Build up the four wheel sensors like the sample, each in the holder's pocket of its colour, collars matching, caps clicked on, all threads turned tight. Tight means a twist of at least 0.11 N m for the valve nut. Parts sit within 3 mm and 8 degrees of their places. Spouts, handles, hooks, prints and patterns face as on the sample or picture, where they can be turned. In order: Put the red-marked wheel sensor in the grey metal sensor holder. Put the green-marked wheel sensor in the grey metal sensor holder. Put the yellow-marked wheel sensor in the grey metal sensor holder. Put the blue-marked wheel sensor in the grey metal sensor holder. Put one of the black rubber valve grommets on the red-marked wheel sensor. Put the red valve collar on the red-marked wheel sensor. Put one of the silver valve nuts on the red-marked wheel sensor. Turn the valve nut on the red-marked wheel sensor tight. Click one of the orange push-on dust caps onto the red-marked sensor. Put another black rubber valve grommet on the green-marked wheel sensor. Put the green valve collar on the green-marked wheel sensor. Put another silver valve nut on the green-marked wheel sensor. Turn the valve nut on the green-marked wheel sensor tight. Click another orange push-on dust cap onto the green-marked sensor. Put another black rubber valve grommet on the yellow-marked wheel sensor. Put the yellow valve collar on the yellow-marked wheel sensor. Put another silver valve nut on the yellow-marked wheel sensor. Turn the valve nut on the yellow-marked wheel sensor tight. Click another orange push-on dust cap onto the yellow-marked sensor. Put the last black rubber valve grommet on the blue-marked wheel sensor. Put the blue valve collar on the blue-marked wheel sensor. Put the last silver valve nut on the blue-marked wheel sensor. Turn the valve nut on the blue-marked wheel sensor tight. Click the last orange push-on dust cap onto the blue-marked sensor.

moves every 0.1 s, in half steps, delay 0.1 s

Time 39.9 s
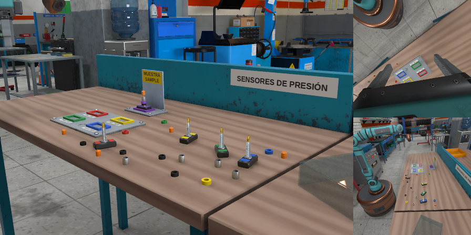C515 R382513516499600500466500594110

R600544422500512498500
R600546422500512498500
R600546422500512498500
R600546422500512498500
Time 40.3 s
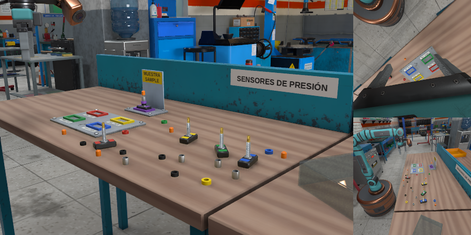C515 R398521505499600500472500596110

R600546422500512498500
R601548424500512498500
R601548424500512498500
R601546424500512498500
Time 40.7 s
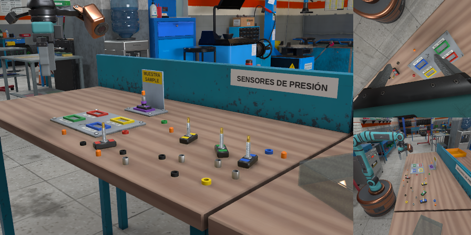C515 R418531490499600500480499598110

R600546422500512498500
R602546421498512498500
R599544424498512498500
R594544429498512498500
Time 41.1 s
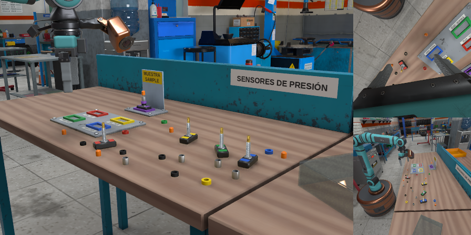C515 R436539477499600500488500599110

R581540438500510498500
R567536447500508498500
R551530461500506498500
R535526472
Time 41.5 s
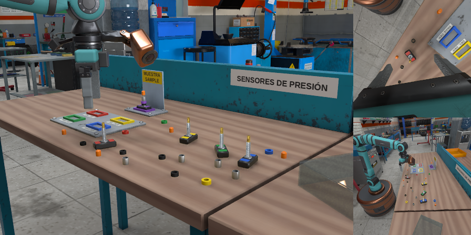C515 R451546466500600500494500600110

R521522483500504498500
R511516492
R503510495
R500506498
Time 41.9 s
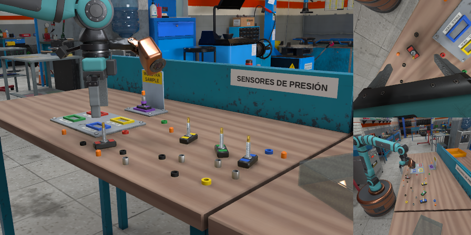C515 R455551464500600500496500600110

hold
hold
R498498500
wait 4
R498496498
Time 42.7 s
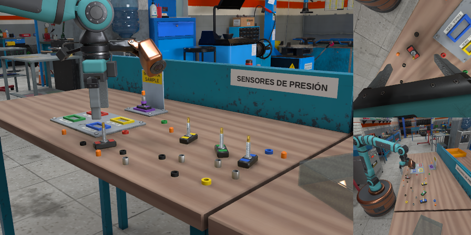C515 R455551463500600500496500600110

hold
hold
R498496500
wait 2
R498498500500500500460
R500504502500500500460
R503514505500500500460
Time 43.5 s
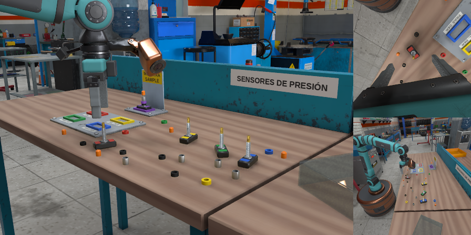C515 R455551464500600500496500600088

R503532505500500500460
R501548506500500500471
R498560502
R498560500
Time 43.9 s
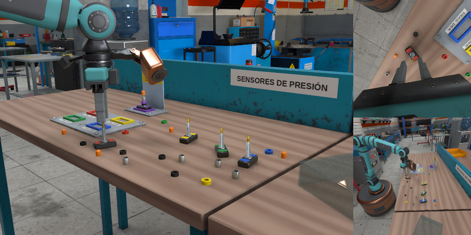C515 R455556464500600500496500600030

R498550498
R500532498
R498516498
hold
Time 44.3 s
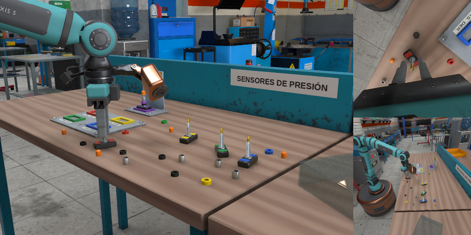C515 R455566465500600500496500600030

hold
hold
R500498500500500500470
hold
hold
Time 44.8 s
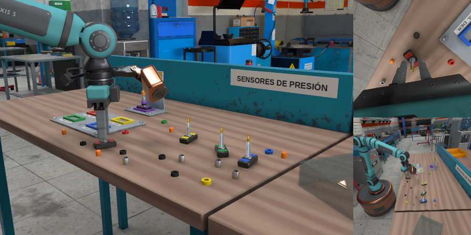C515 R455566465500600500496500600020

hold
R498496500
R498486500
R497474505
R492464522500508500500
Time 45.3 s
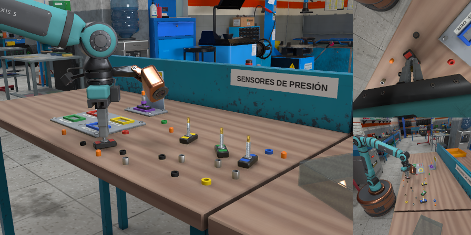C515 R455566465500600500496500600007

R487460546500516500500
R480466570500528500500
R477474585500536500500
R473484594500542500500
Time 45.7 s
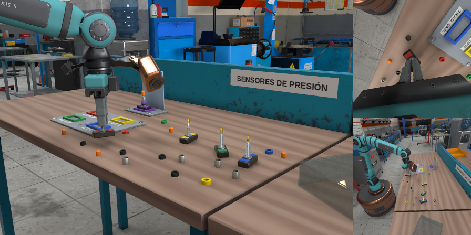C515 R454561470500600500502500600007

R473490598500544500500
R473494598502544500500
R473496598502544502500
R473496598502544502500
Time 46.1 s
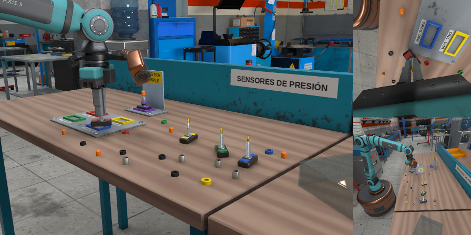C515 R449558488500600499531500595007

R473494598500544500500
R473496598500544500500
R473494598500546500500
R473494598502546502500
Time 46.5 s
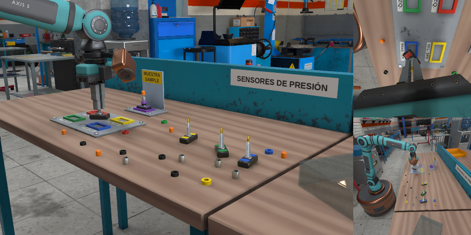C515 R444558506500600499555500583007

R473494596502544502500
R473496596502544502500
R473494596500544500500
R474496591500542500500
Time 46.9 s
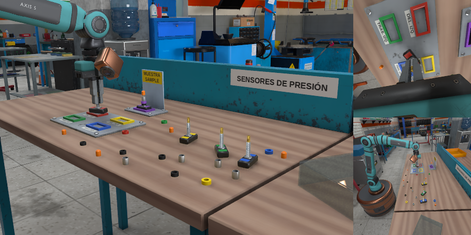C515 R440557523500600500576500565007

R477496585500538500500
R480498570502532500500
R485500556502526500500
R489506537502520502500
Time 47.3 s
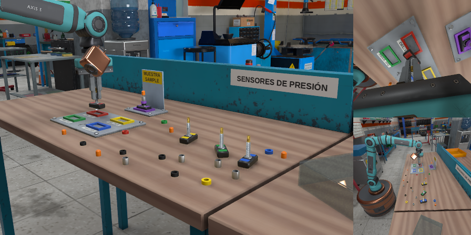C515 R436557537500600499589500546007

R491510526500514502500
R495512515500508500500
R495508507500504500500
R498504500
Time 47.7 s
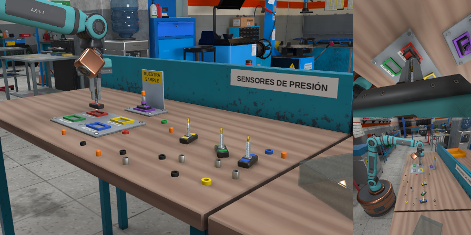C515 R434559545500600500594500535007

hold
hold
R500498498
hold
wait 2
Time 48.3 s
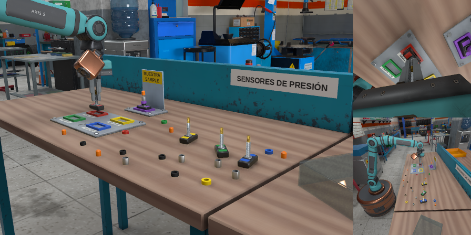C515 R434560545500600500594500535007

hold
R499496496
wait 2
R499500496500502500500
R499504494500504500500
R499512494
R497516496502504500500
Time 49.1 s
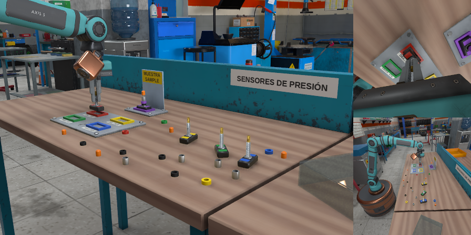C515 R434561545500600500594500533007

R498518498
R498514498
R497510496
hold
